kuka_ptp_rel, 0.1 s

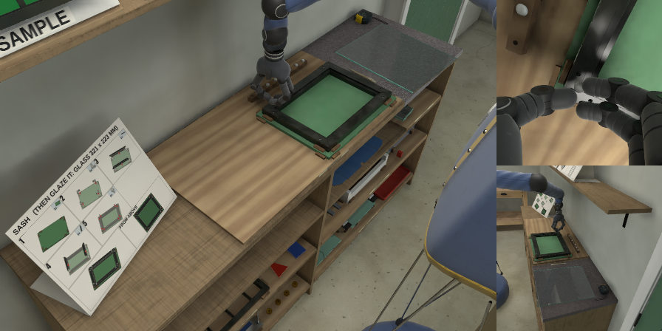R joints 95 42 -115 94 -68 1 -49, 798 -309 78, 1 -1 -100, -98 -18 -1, 2, tips 0 -14 159, 15 13 160, -15 7 159. Torso joints 826. Base. Camera 163 823 1124, 37 -58 -73, -84 -54 0

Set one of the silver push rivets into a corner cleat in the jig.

PTP_REL {A1 0.01, A2 0.04, A3 0.02, A4 0.13, A5 -0.01, A6 -0.05, A7 0.07}
GRIP(0.0)
